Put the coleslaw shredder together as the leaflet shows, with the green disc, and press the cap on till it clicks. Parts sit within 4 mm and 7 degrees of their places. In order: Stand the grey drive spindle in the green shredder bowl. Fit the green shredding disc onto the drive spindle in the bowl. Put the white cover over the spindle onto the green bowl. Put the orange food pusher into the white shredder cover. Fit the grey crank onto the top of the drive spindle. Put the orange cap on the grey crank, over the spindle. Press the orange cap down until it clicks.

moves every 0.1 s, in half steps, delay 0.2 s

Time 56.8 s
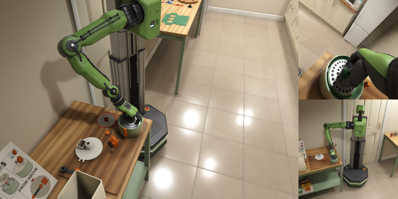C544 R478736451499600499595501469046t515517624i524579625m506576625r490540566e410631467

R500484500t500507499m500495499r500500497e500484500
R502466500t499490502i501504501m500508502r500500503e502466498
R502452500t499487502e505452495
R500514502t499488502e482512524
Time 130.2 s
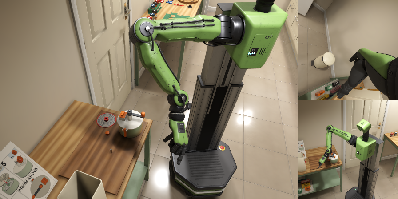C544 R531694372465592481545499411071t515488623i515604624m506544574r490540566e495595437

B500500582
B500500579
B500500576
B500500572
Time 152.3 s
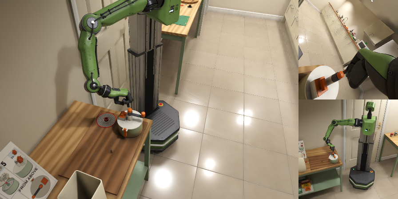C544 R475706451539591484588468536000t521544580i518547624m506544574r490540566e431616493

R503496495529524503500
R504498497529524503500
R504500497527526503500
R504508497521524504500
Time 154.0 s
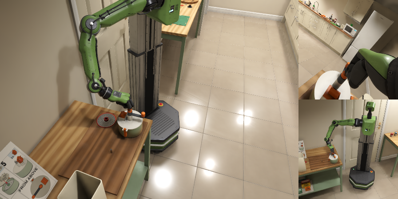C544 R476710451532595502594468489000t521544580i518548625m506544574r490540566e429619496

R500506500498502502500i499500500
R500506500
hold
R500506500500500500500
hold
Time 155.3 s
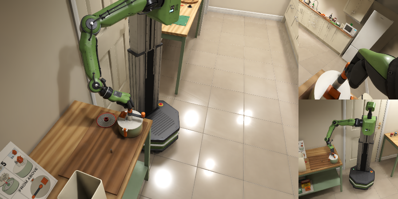C544 R476711451532595501594469489000t521544580i517548625m506544574r490540566e429620496

R496512499498504502500i500498499
R496514499
R496516499
R496516499499502504500i499500500
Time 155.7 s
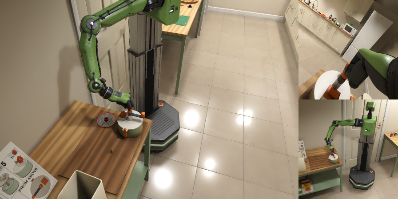C544 R476711451532595500594468488000t521544580i517548625m506544574r490540566e429620496

hold
R494518499
Ri500499500
Ri500498499
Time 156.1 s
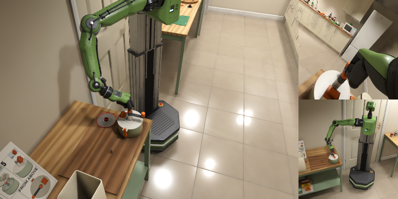C544 R476711451531595499594469488000t521544580i517548624m506544574r490540566e429619496

R495516497
R498508498502500502500i500499500
R498502498504498499500
R498496498504496499500
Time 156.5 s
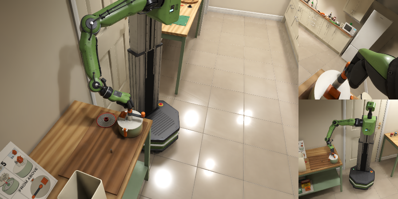C544 R476711451531595499594469488000t521544580i517547624m506544574r490540566e429620496

R498486500506494497500
R500464500511488492500
R502444500514484489500i500501500
R502432502518482487500i500502501
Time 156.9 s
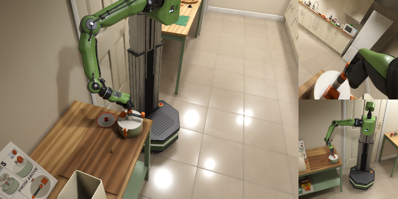C544 R476710451533594503594468489000t521544580i517546624m506544574r490540566e429619495

R501428506519480484500i500502501
R501430514521480484500i500502501
R504434520523480483500
R505440528523480483500
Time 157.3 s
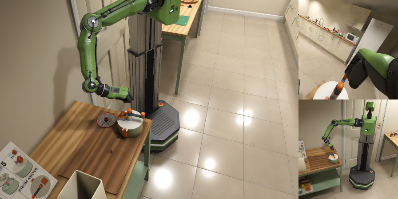C544 R476696452540589520591460497000t521544580i518547624m506544574r490540566e432614491

R508446533523480483500
R508454535521484484500
R506462533518486487500
R504478522511490492500
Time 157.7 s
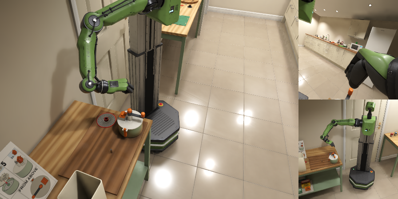C544 R477683458546579540586449502000t521544580i518548625m506544574r490540566e434613489

R502492510
R501500504502500500500
R500500502
hold
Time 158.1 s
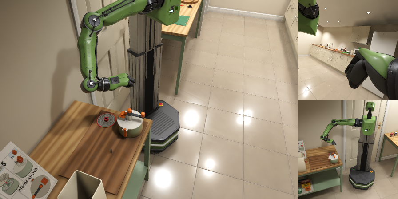C544 R478677462547572550582443504000t521544580i518548625m506544574r490540566e434613488

hold
Rt500500507i499509502m500500504
Rt498491529i499522504m499503521r500499513
Rt495467542i498546502m498525542r499508537
Rt495449534i502547499m498548544r497544553
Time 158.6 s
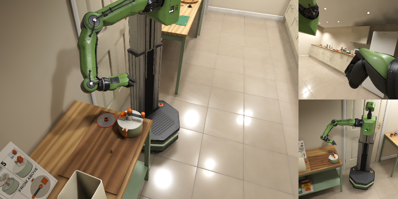C544 R478677463548572551582443503000t521544582i518549625m506543575r490540566e434613489

Rt496455516m499557529r498561542
Rt498472501i504519496m500540510r499552518
Rt499488498i503512497m500520501r500527501
Rm500507499r500513497
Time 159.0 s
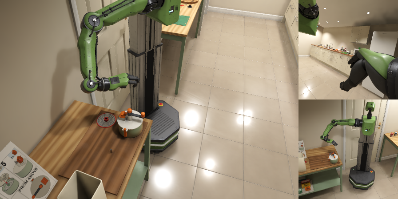C544 R478677463548572551582443503075t516500625i518593627m504586625r488576622e434613489

hold
Ri500502499r500504499
hold
hold
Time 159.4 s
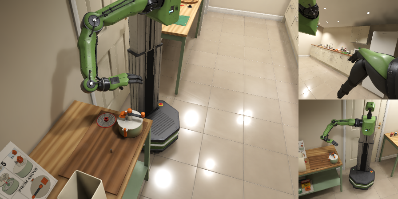C544 R478677463548572551582443503096t515488623i521605625m504606625r488605622e434613489

hold
hold
hold
hold
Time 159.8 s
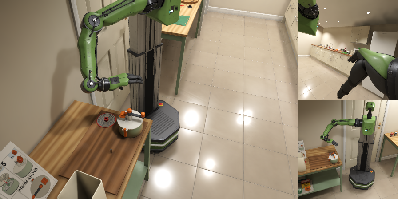C544 R478677463548572551582443503096t515488623i521602626m504607625r488607621e434613489

hold
hold
hold
hold
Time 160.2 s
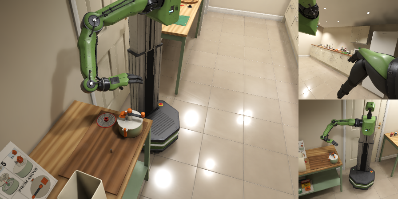C544 R478677463548572551582443503096t515488623i521601626m504607625r488607621e434613489

hold
hold
hold
hold
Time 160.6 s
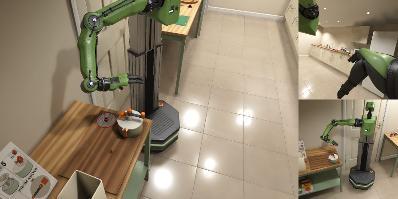C544 R478677463548572551582443503096t515488623i521601626m504607625r488607621e434613489

done
